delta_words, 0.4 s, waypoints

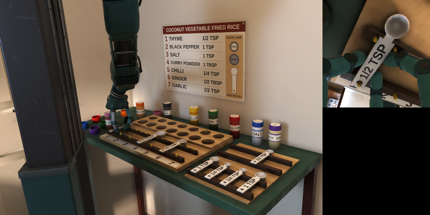R -218 440 1220, 1 100 -5, 68 -4 -73, 26, tips 0 -25 152, 17 10 151, -17 10 152. Base. Camera 479, -2 28 96, 100 7 0

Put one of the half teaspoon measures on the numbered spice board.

R right 0 open 13t500483499i500500501m499500501 B500500500
